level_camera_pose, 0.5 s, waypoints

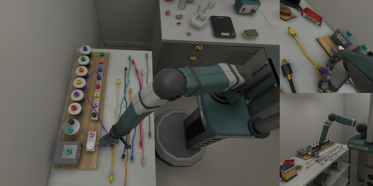R -110 996 159, 11 99 -2, -96 10 -25, 15, tips 17 25 106, 17 68 107, 6 43 74. Base. Camera 994, 5 90 44, 100 -6 0
R472749290511599498404510475015t500500500i500500500m500500500 B500500500

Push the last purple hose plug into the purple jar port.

R472749290511599499404510475009t501504501i500496501
